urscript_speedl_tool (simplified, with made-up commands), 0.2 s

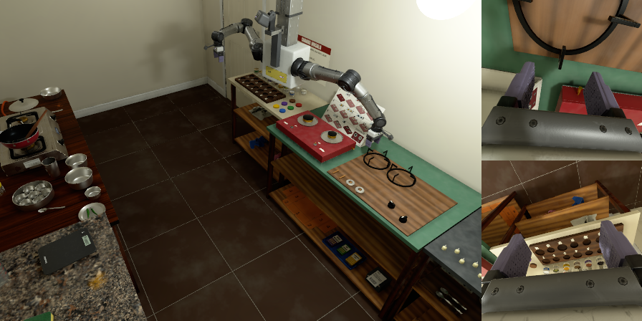R -186 1027 2573, 0 100 0, -41 0 91, 94. L 845 1266 1734, -1 100 1, -85 0 -53, 68. Base. Camera 2165, -1 63 78, 100 1 0

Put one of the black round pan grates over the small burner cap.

right: speedl(in_tool([0.000, 0.000, 0.000, 0.00, 0.00, 0.00]), a=5)
right: rq_move(0)
left: speedl(in_tool([0.012, -0.009, 0.000, -0.01, 0.01, 0.04]), a=5)
left: rq_move(71)
set_base([0.000, 0.000, 0.00])
